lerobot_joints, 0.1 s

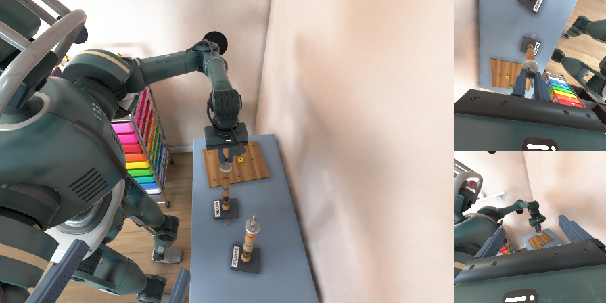R joints 35 47 23 120 -48 84 -17, 318 -230 1358, 13 99 -7, 99 -13 0, 110. L joints 82 45 -77 120 -91 99 0, 378 152 1061, 0 0 -100, -96 -27 0, 17. Torso joints 475. Camera 427 -281 1626, -7 63 -77, 99 11 0
{"right_j1.pos": 35.3, "right_j2.pos": 47.0, "right_j3.pos": 22.9, "right_j4.pos": 119.9, "right_j5.pos": -48.0, "right_j6.pos": 83.7, "right_j7.pos": -17.0, "right_grip.pos": 100, "left_j1.pos": 82.1, "left_j2.pos": 44.6, "left_j3.pos": -77.2, "left_j4.pos": 120.3, "left_j5.pos": -91.1, "left_j6.pos": 99.1, "left_j7.pos": 0.5, "left_grip.pos": 15, "t1.pos": 475.0}

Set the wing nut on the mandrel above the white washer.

{"right_j1.pos": 35.3, "right_j2.pos": 47.0, "right_j3.pos": 22.9, "right_j4.pos": 119.9, "right_j5.pos": -48.0, "right_j6.pos": 83.7, "right_j7.pos": -17.1, "right_grip.pos": 100, "left_j1.pos": 81.9, "left_j2.pos": 44.6, "left_j3.pos": -77.2, "left_j4.pos": 120.4, "left_j5.pos": -91.4, "left_j6.pos": 98.9, "left_j7.pos": 0.4, "left_grip.pos": 0, "t1.pos": 474.9}
